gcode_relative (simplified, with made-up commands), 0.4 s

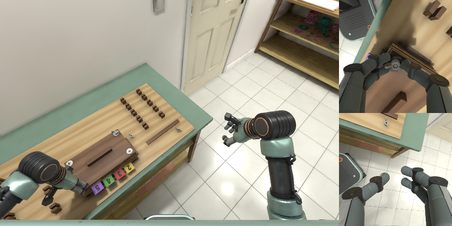R 439 -226 1066, 39 16 -91, 81 -53 26, 19, tips 0 -19 146, 12 18 147, -12 17 147. L 270 359 943, -1 0 -100, 33 94 -1, 19, tips 0 19 146, 12 -17 147, -12 -18 147. Base. Head 0 54. Camera 124 1 1641, 58 0 -81, 0 -100 0

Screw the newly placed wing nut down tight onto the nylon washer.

T1 G91 G1 X0.0 Y0.0 Z0.0 A0.0 B0.0 C0.0 S19.0
T2 G91 G1 X0.8 Y1.9 Z0.1 A-0.1 B0.1 C-18.4 S18.1
T2 M100 (thumb) 0.0 -0.6 -1.1
